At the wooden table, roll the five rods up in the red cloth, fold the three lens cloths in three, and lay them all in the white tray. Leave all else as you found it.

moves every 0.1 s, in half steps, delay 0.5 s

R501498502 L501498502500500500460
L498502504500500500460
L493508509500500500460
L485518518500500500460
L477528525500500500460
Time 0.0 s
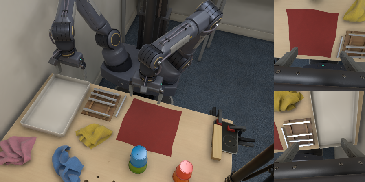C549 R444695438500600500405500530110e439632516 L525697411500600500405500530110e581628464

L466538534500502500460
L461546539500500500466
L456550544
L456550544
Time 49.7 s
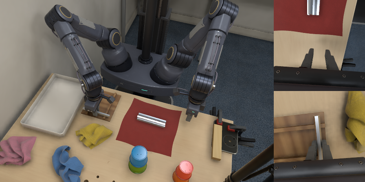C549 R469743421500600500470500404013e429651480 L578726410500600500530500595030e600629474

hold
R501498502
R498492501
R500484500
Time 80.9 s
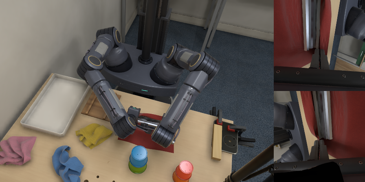C549 R518737417522567571480574436002e464686442 L554737409522567571520426564002e579658424

L497490495490500503500
L496490493490500503500
L496488493490500503500
L497486490489500502500
L496484489489500502500
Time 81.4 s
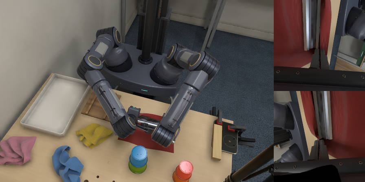C549 R518737417522567571479574436002e464686442 L554737409522569569521427566002e580657425

L494482485490500503500
L494480482490500503500
L494478482490500503500
L494480485490500503500
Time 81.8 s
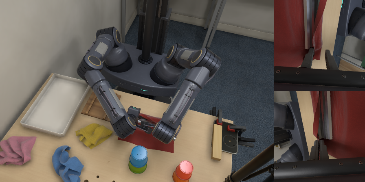C549 R518737417522567571479574436002e464686442 L553735407520574565522432570030e580654427

L496484489492500502500
L496488493494500501500
hold
hold
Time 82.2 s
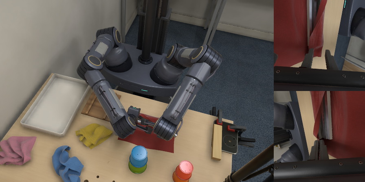C549 R518737417522567571479574436002e464686442 L552731403518579559523438575030e581652429

hold
hold
hold
hold
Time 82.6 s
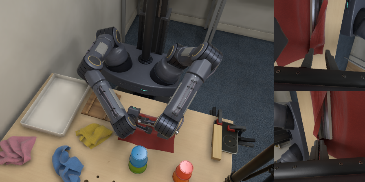C549 R518737417522567571479574436002e464686442 L552729401517582555524443578030e581651430

L497500502
hold
L499498503
hold
R499498503500500500532 L499498503498500501504
R500498500 L498498501497500499500
L499498498494500501500
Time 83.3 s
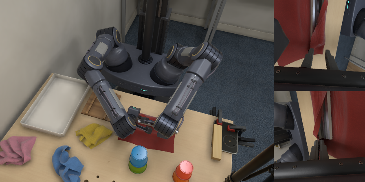C549 R518737417522567571479574436002e464686442 L551729401517582555524442578030e581651430

R499496498 L499498498490500503500
R497494499 L500498496489500504500
R496492498 L499496494486500504500
R497492495 L498496492486500504500
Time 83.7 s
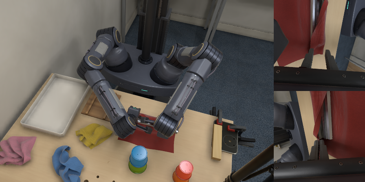C549 R518737417522567571479574436007e464686442 L551729401517582554524443579030e581651430

R497490495496500500500 L498496492484500505500
R497490495492500502500 L498496489484500505500
R496488493484500505500 L498496489484500505500
R497486490476500507500 L498496489484500505500
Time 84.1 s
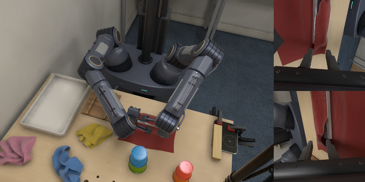C549 R518736416522567571479574436034e465686442 L551729400515587548526450583034e582648433

R496484489470500508500 L499498491486500504500
R495484487468500509500e487458517 L498496489486500504500
R494484485471500510500e489466516 L498496489484500505500
R491482484471500510500 L497496490485500506500
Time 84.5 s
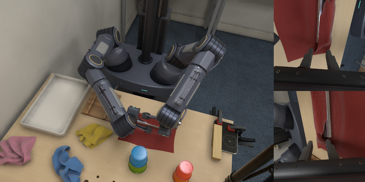C549 R517735415521571567478570432034e465683442 L551728397512592538527460588034e584645436

R490482483470500508500 L497496490485500506500
R489484481470500508500 L497498490486500504500
R488488479471500510500 L499496491486500504500
R487490478471500510500 L498498492486500504500
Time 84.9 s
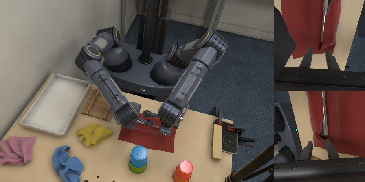C549 R516732411516585550474553419034e462674446 L551728395509596528528470591034e586643439

R488492479468500509500 L499498494484500505500
R490494483470500508500 L498496497486500504500
R492494491476500507500 L499496498490502503500
R494496494484500505500 L499498498495502503500
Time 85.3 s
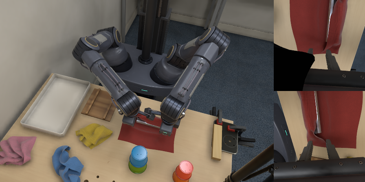C549 R514729407510594532472533410034e461666451 L550727392506598518529481594034e588641442

L500500500497500502500
hold
hold
R505500504498500501540 L503500498
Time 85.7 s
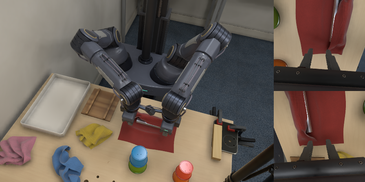C549 R512728403504599512470513405034e459660455 L550727391503600509530490595034e589639446

R511502507498498501500 L508500493
R520504511498498501500 L512504486497498499500
R530506515497498499500 L517506481
R539506519496498500500 L520508479496498500500
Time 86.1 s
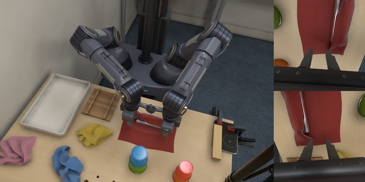C549 R512727403503600509470509405034e459658456 L550727391502600508530492595034e590639446

R545508522 L521508476497496502500
R550508526497498502500 L523508475
R547510526 L519506477497498499500
R547510526496498500500 L518506483496498500500
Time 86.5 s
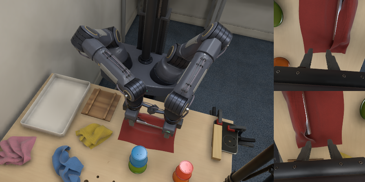C549 R517729405503600507471507405064e460658456 L553729387502600507529493595034e590639445

R547512526 L512504486
R543518521496498500500 L507500491496498500500
R536528518e521514488 L501500497497496499500
R523540512497498502500 L498498501497496499500
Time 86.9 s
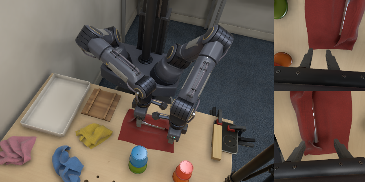C549 R526730409501600505472505404074e466657456 L557730383502600505527495596034e591641443

R511546507498498501500 L498498501498498501500
R502540503497498499500 L498498501497498502500
R498534501497498499500
R497522502496498500500 L498498501497498499500
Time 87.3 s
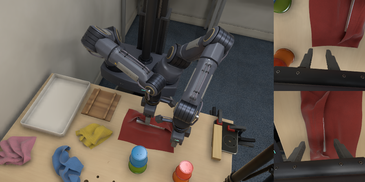C549 R535735413501600502473502404074e471658455 L559731380501600503526497597034e592641443

R498514501
R498506501
L499498503498500501500
hold
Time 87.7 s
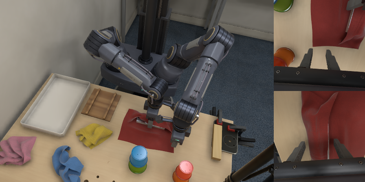C549 R537743414500600501475501403074e473660452 L559731380500600501524499597034e592641444

hold
R499498503500500500494
R500498504
R500496504
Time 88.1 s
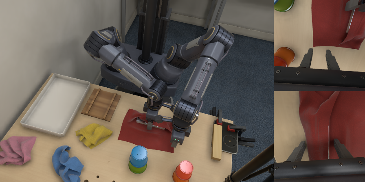C549 R536746414500600499475499403074e473661452 L559731380501600500523500597034e592641444

R500496504500500500494
hold
R499498503500500500496
hold
hold
